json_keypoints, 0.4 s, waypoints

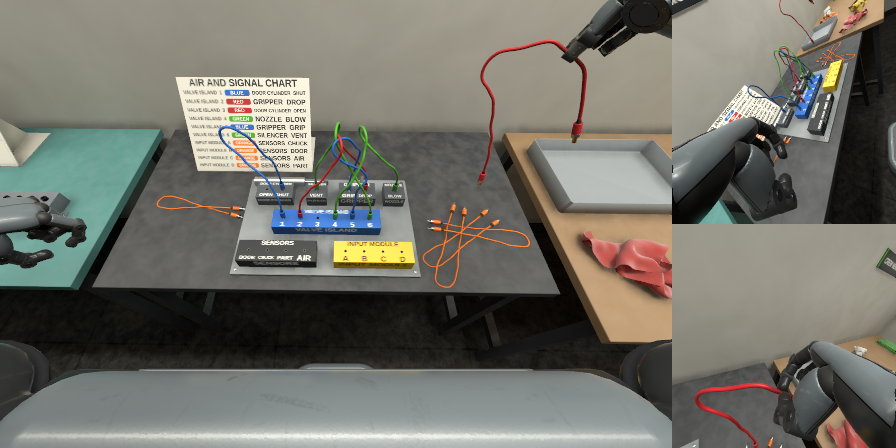R 613 -404 486, 27 23 -94, 67 -74 1, 0, tips 18 36 108, 24 52 110, 6 45 63, -14 43 56. L 331 473 306, 0 1 -100, -76 65 1, 10, tips 18 -28 107, 26 -65 109, 6 -44 75, -13 -40 67. Base. Head 0 57. Camera 120 0 714, 54 0 -84, 0 -100 0
{"right": {"points": [581.5, -431.1, 598.8, 606.8, -396.6, 486.2, 620.2, -411.5, 486.4], "thumb": [17.6, 35.6, 108.0], "index": [24.3, 51.7, 109.6], "middle": [5.6, 45.2, 63.3], "ring": [-13.5, 42.6, 56.2]}, "left": {"points": [330.8, 471.7, 426.0, 319.3, 482.3, 306.1, 342.1, 462.8, 305.9], "thumb": [17.5, -27.9, 107.4], "index": [25.6, -64.5, 108.8], "middle": [5.6, -44.2, 75.3], "ring": [-13.1, -40.2, 67.1]}, "base": [0.0, 0.0, 0.000], "head": [-0.001, 0.999]}

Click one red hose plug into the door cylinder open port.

{"right": {"points": [581.4, -431.2, 599.0, 606.7, -396.7, 486.4, 620.1, -411.6, 486.6], "thumb": [18.6, 42.7, 104.1], "index": [23.4, 45.1, 105.7], "middle": [5.6, 45.2, 63.2], "ring": [-13.4, 42.1, 56.7]}, "left": {"points": [330.6, 471.7, 425.8, 319.0, 482.3, 305.9, 341.8, 462.8, 305.8], "thumb": [16.7, -27.8, 107.3], "index": [25.3, -64.6, 108.7], "middle": [5.6, -44.2, 75.4], "ring": [-13.2, -40.2, 67.2]}}
